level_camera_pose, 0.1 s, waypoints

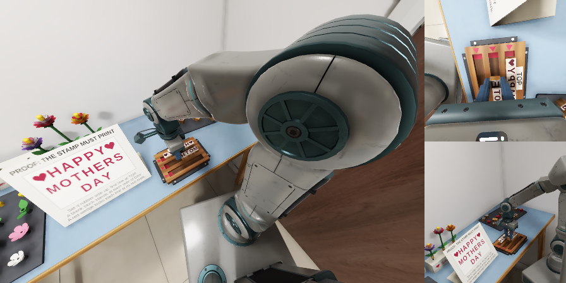R -141 469 306, 0 100 -1, -56 0 83, 23. Camera 531, 0 79 62, 100 0 0
R465617326500600499444500583023

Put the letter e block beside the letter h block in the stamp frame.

R464620326500600499445501583000
